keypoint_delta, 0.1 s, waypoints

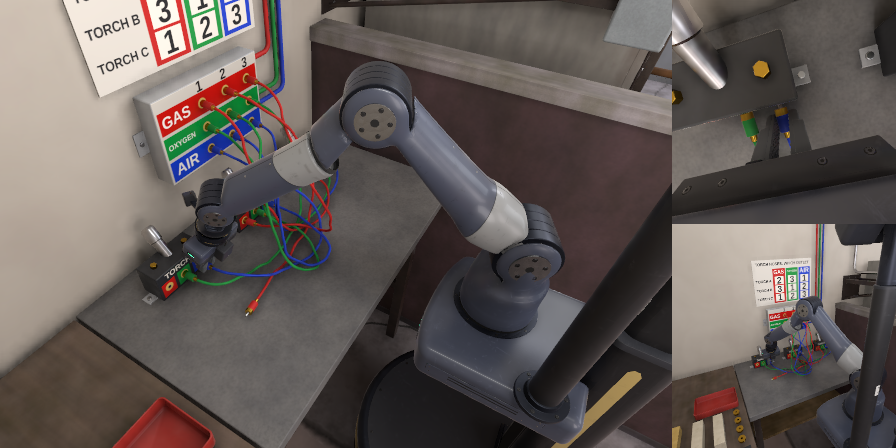R -264 713 621, -30 94 18, 50 -1 87, 15. Base. Camera 748, 2 69 73, 100 -3 0

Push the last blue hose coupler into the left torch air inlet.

R491501505505498513490499488 B500500500
